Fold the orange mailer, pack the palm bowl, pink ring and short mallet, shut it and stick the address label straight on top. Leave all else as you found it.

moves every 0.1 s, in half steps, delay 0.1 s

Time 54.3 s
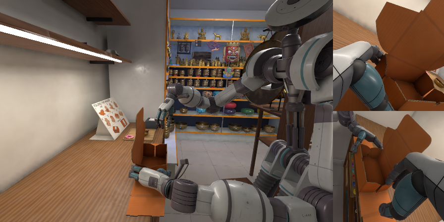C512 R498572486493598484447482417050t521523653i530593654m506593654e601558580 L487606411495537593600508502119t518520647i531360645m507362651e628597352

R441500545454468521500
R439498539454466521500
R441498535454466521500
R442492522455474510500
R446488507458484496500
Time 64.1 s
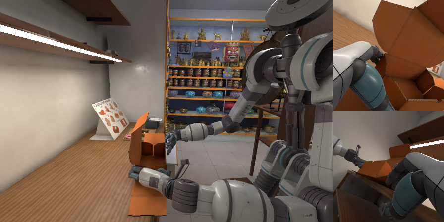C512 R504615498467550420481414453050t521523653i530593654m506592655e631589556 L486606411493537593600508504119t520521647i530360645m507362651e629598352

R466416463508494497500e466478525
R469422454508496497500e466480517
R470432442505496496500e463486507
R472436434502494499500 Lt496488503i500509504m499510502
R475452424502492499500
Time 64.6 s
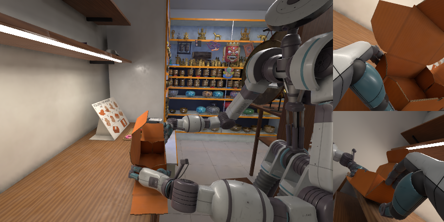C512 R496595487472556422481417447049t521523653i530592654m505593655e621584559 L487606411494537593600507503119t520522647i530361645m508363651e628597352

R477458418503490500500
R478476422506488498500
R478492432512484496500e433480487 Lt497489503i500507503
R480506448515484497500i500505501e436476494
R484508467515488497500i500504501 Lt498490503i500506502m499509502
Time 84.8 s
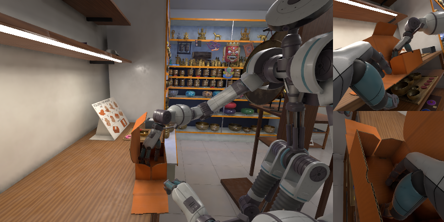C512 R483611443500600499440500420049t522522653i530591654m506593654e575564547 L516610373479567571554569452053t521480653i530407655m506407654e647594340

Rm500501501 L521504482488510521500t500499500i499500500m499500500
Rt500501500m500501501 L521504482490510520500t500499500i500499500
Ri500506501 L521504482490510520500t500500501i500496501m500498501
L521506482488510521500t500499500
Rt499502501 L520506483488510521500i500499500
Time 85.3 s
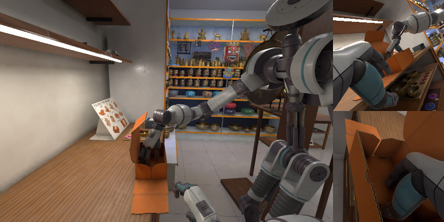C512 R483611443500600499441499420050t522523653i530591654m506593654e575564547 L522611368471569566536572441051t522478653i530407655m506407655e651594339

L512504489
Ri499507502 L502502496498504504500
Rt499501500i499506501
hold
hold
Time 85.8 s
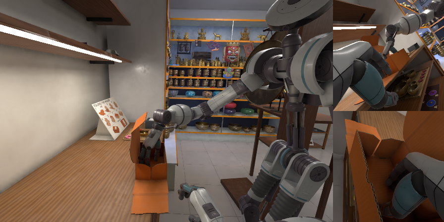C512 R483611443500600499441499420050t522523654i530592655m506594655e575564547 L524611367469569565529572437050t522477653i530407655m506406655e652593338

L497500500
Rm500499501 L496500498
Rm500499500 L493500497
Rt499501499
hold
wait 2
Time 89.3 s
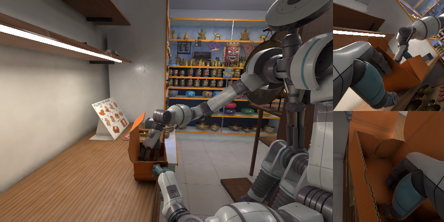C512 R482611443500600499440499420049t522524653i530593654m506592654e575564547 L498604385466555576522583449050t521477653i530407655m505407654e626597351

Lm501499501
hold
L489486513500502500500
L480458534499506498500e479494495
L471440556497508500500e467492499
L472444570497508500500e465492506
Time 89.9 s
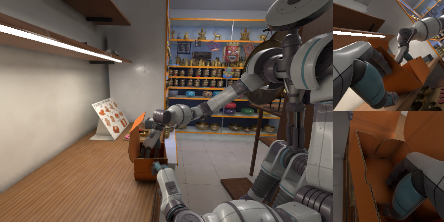C512 R482611443500600499440499420049t522524653i530593654m506592654e575564547 L496598389468556577521583449050t521477653i530408654m506406654e622596351

L472458577497510500500e459494515
L469476577496514498500m500501500
L468494568493516497500i500498500
L471510556493518497500
R501510504 L478518538493514497500
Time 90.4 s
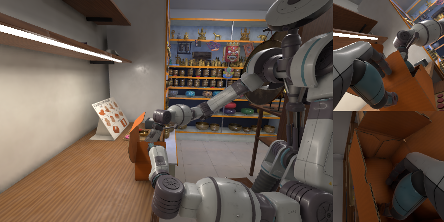C512 R482611443500600499440500420049t522524653i530593654m506592654e575564547 L489591408478559577516580443049t521477653i530409654m506407654e609593354

R500496507502504499500
R499488516500514500500 L496504505i501498501
R495488524501526502500t500498500i500500501
R498504524501526502500 Li500501500
R499526513500516500500
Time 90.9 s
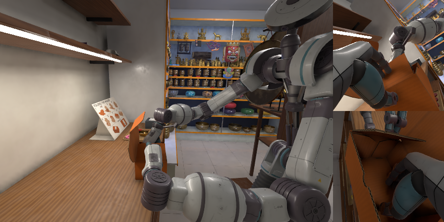C512 R482609447500600500431500428048t522524653i530593655m506593654e578565549 L487592411482561577514579440051t521477653i530404655m506407654e606592355

R499530506 Li500503500
R498520501 Li500503500
R501520502m500501500 Li500503500
hold
Rt500500501 Li500503499
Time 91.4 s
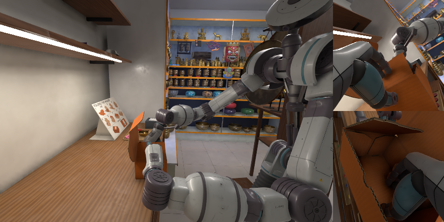C512 R482611448499600499428499431049t522523653i530592655m506592654e579566549 L488592411482561577514579440051t521477653i530405655m506407654e606592355

Ri499502500m500501501
Li500503499
Rm499501500 L495504504494502499500
Ri500502500 L495504511482506496500
Rt500499500 L496506515472508496500i500502500
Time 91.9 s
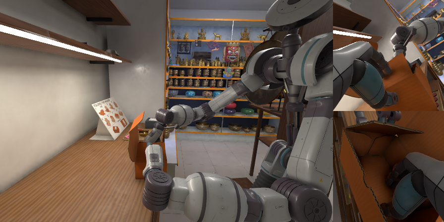C512 R482611448500600499428499431049t521524653i529592654m506593654e578566549 L488593411483563576514578438050t521477653i530407654m506407654e605591354

L496506515468510496500
Rt500498500 L497508517469510495500
Ri500502501 L496506518469510495500
Rm500502501 L494508519466508495500m500499500
L491512519461508494500i500499501
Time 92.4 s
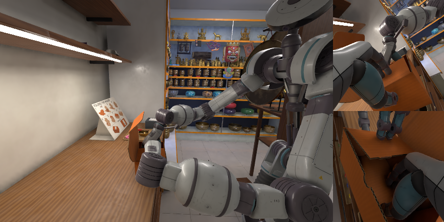C512 R482611448500600499428499431049t521524653i529593654m505593654e579566549 L488594414492582557510558419048t521477653i530409654m506408654e597584347

L489520523456506495500i500497501m500498501
Rt500497501 L487528527454504494500
Rt500496501i501501500 L487534527453502497500i500495501
Rm501500500 L489520515452500502500
Rt500496501m500501500 L497522512456500505500m500501500
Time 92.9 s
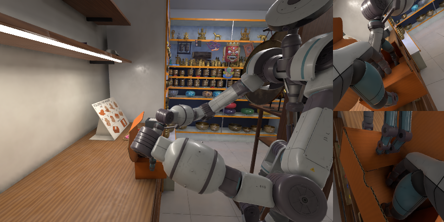C512 R482611448500600499428499431049t522524653i530592655m506593655e578566549 L486599418497597523508523403051t522478653i530407655m506406654e586577344

Rm500501500 L498526511462498505500i500501500
Ri500503500 L497526510466498505500i500501500
L497528507469498505500
L496524505475498503500
L497516502486498501500m499500500
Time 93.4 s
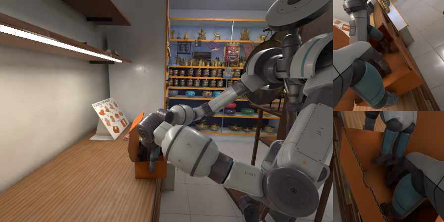C512 R481611448500600499428500431049t522524654i530593654m506593654e578566549 L486605419492599491509492401050t522477653i530407655m506408654e582573344

Rt499495500m499501500
L496504501m499499500
hold
L497506502t500498500m499500500
L497508502494498499500t500495500m499500500
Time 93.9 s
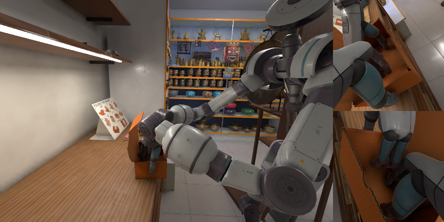C512 R481611448500600499428499431049t522523653i530593654m506593654e578566549 L486606419492599488509489401050t522477653i530407655m506408654e582573344

L498510501490498497500
L498510501490498497500t500498500i500503500m500501500
Rt499495500i500503501 L498510501493498497500t501495499i500506499m500503499
L499508498t501494499
L498506494498500497500t501492499i500506499m500504499
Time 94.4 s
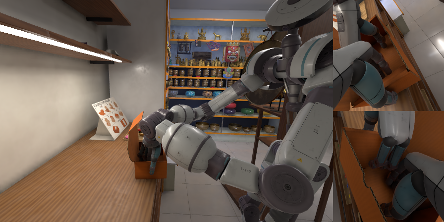C512 R481611448500600499428499431050t521523653i530593654m506593654e578566549 L487607418492598482510483402044t521474653i530410654m506410654e581573345

L498506494t501491499
L498506494t501492499i500506499
L500506493t500492499i500507499m500503500
Rt499496501 L499504491504500502500t500492499i500507499
L499502491508500501500i500506499m500503500
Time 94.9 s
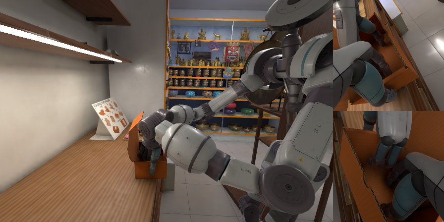C512 R481611448499600499428499431050t521523653i530592655m506593654e579566549 L487608417493598482510483402032t522467652i530415654m506415653e581573344

L499500491513502501500
L497500492513502501500t500499500i500503500
Rm500501501 L497500492513500501500t500502500i500502500
Ri501504501 L499500491513500501500t500501501i500503500m500501501
Rt499495501 L499502491510502500500t500499500
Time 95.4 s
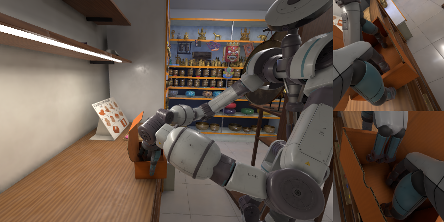C512 R481611448499600499428499431050t522523653i530592655m506593655e578566549 L487607415492599493509494401029t521465652i530416654m506416654e585574341

Lt500497499i500504499m500502500
Rm500501500 L498502497t501495499i500505499
Lt500495499i500505499m500502499
Lt500496499i500506499m500503499
R497502500500500500500t498495500i500505500 L497502500m500502499
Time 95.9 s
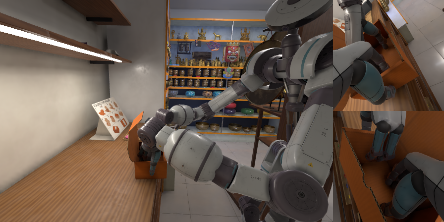C512 R481611448500600499428499431049t522523654i530593655m506593655e578566549 L487607415491600495508496400023t522460651i530417654m506417654e586574341

Lt500496499i500507498m500504499
Li500507499
Rt500502500i500498500 Lt501495499i500506499m500502500
Rt501503500i500497500 Lt501494499m500502500
Rt501504500i500496500 Lt501495499
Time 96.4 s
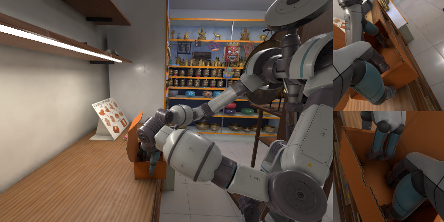C512 R481610448499600499428499431054t520520654i530595655m506594655e578566549 L486607415491600495509496400022t522461652i530419654m506419654e585574341

Rm500499499 L502502499504500499500t501493499
L502502496510502500500
L503502493513502501500i500506499m500502500
L503502493513502501500t500493498i500507498m500503499
L500500493513500501500t500493498
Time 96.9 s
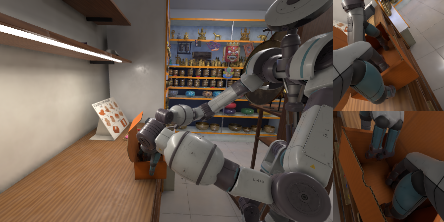C512 R481610448499600499428499431050t521523654i530593655m506593654e578566549 L487607414491600503508504400021t522460652i530419655m505419654e588575340

L501500494513500501500i499508498m501504499
Rm500500501 L502502496508500501500
Ri499500499 L502502499
hold
hold
Rt500500499
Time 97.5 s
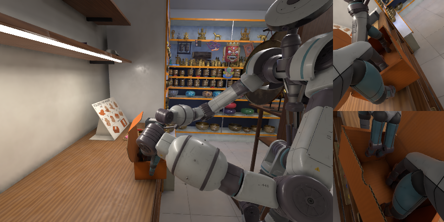C512 R481610448500600499428499431050t521523654i529593654m506593655e578566549 L487607414490599509507510401020t522460652i529420654m506421654e590576340

hold
Lt501492498
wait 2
Rm500501499
L502500499
L504500499
Ri501500501
Rm500500501
hold
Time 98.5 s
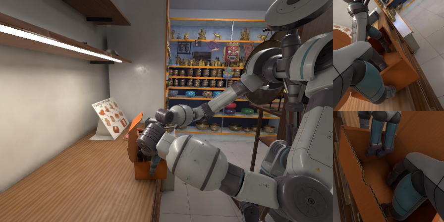C512 R481611448499600499428499431050t521523653i530593655m506593654e578566549 L487607414490599509507510401020t522461652i529420654m506421654e590577340

hold
Lt502489497i500508498
Lt502486496i500510497m500504499
L500500500504502499500
Rm499500500 L500498500507502500500
L500498497507500500500
Ri500501500 L500498497508500501500i500510497
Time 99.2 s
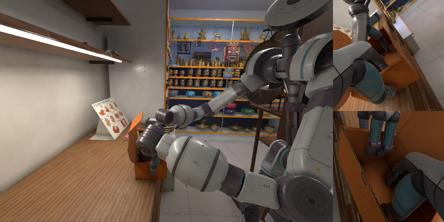C512 R481611448499600499428499431049t521523653i530592655m506593655e579566549 L487607414490599512507513401019t522460652i530421654m506421654e591577340

L502500499508502501500
Rm501500500 L500500500507502500500m500505498
Rt500500501 L500498500504500499500
Lt502484496i500512497
Ri499501499 Lt502482495i500514496m500506498
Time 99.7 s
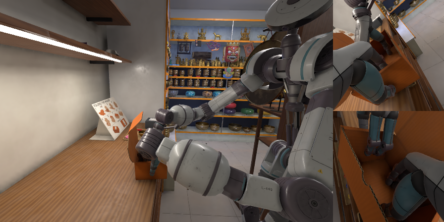C512 R481610448499600499428499431050t521523653i530592655m506593655e579566549 L487606413490598518507518402018t522459652i530421654m506421654e592578340

Lt502480493i500515495m500507497
Ri500501500 Lt502483495i500513496m500506498
Ri500500501 Lt501486496i499510497m500504499
Rt501500499m499501499 Lt501484495i499511497m500504499
Ri500499500 L498500501497500500500t502483494i499512496m500505498
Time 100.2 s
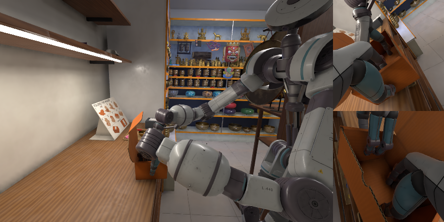C512 R481610448500600499428499431050t521523654i529594655m506593655e578566549 L487606413490598518507518402016t522458652i530422654m506422654e592578340

L498500504484500499500t502481493i500514495m500506497
Ri501499500 L497500507472498498500
L497500510466496497500t502479493i500515496m500507498
Rt500500501m500500501 L497502507469496498500
L500500503484498499500
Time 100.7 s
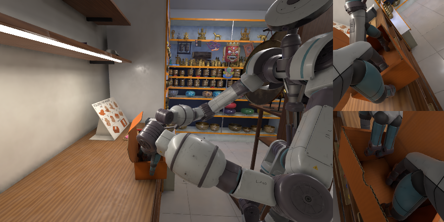C512 R481611448499600499428499431050t522523653i530593655m505593654e579566549 L487606414491600499508499400016t522460653i530424654m506424653e586574340

L499500496503500500500t501482494i500507498m500501500
L500500493513502501500
L500498493514502502500t502479493i500508497m500502499
L499498496514502502500t502478493i500511497m500504499
L499498498513502501500t501483495i500509498m500503500
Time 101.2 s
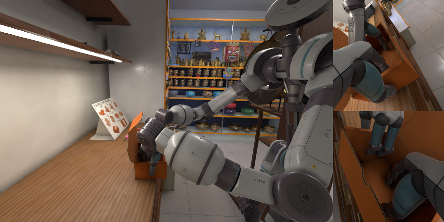C512 R481611448500600499428499431050t522523654i530593655m505593655e578566549 L487606413491599504508504400016t522459653i530423654m505423654e588575339

L500498500507500500500t501484495m500503499
L500498500503500500500i499509497
Rt499500499
hold
Ri499501499 L498500501
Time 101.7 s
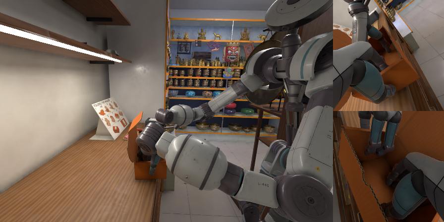C512 R481610448499600499428499431049t521523653i530592655m505593655e578566549 L487606413490599509507509401016t522459653i530423654m505423654e589576339

Lt502482494i500511497m501504499
Rt500500501 Lt501484495i500509497
Ri500500501
Rm501500500 L501500502497500500500t501489497i500507498m500503499
Rt501500500 L501500504487498499500t500497499i500502500m500501500
L499500506476498498500t500501500i500499500m500499500
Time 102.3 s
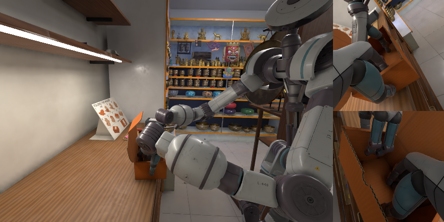C512 R481611448500600499428499431050t521523654i529593655m506593655e578566549 L487606414490599505508506400017t522460653i530423655m506423655e588575339

Ri501500500 L497500507472498498500t500499500
L497502507470498497500t500499500
L500504507470496497500i500501500
Rt500499500 L499504506473496497500t500498499m500501500
L500504503484498499500t500497499
